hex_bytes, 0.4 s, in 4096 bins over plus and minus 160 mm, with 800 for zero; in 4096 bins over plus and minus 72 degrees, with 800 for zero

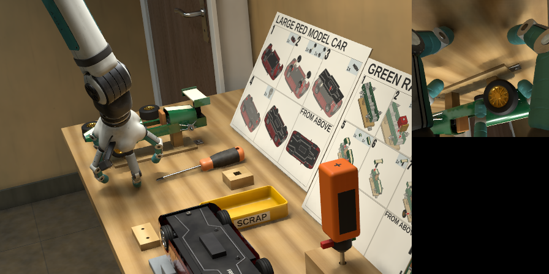R -236 586 1339, -5 87 49, -37 -47 80, 106, tips 0 -59 146, 57 -19 146, 36 50 146, -36 50 146, -57 -19 147. Base. Camera 628, -4 38 92, 99 11 0

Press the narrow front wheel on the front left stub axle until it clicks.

8BF6D975F87186983852C8007EA7FF800800800800800800800800800800800800800800800
